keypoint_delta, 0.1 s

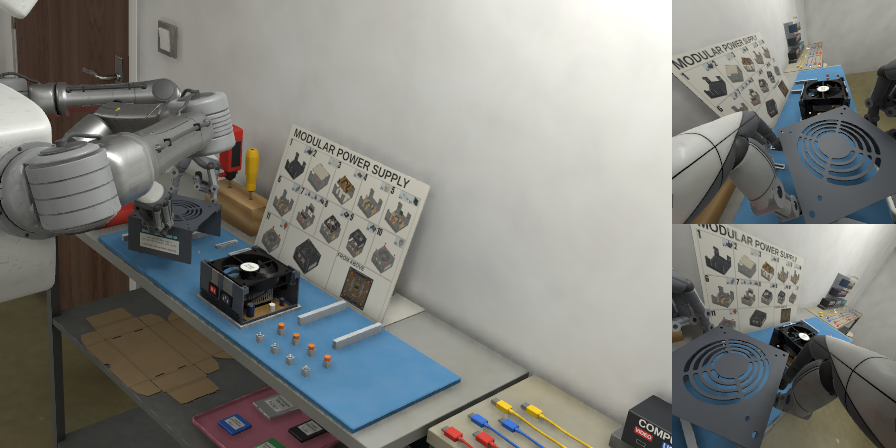R -296 803 1714, 12 96 24, 94 -4 -34, 1, tips 16 38 135, 17 63 136, 6 47 81, -11 43 72. L -246 802 1869, -10 94 -31, -96 -1 27, 50, tips 11 -4 133, 14 -95 135, 7 -47 78, -11 -44 69. Base. Camera 922, 4 41 91, 100 -9 0

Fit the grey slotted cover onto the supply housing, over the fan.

R502498503505499500496500503t500502499i500500500m500500500r500500500 L500500496504500495495500498t500498500i502499500m500500500r500500500 B500500500
